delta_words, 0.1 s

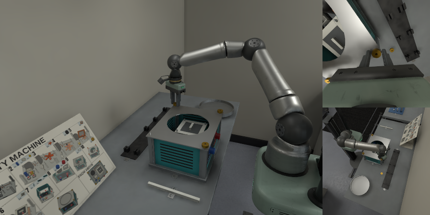R 56 478 1015, 0 100 0, -59 0 81, 34. Base. Camera 671, -2 44 90, 100 5 0

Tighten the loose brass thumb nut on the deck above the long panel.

R down 1 ccw 28 B500500500
